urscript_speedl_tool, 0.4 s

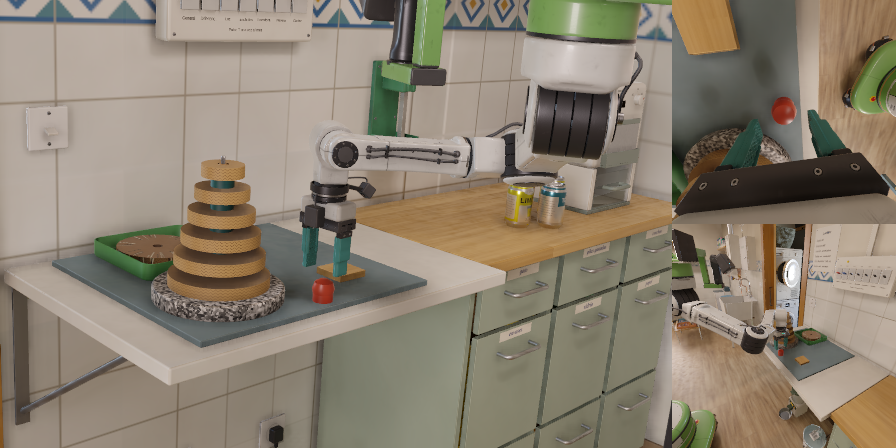R 13 504 1579, 0 100 0, 75 0 -67, 64. Base. Camera 586, 2 26 97, 100 -7 0

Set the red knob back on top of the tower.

speedl(in_tool([0.001, -0.001, 0.049, 0.00, 0.00, 0.00]), a=5)
rq_move(102)
set_base([0.000, 0.000, 0.000])
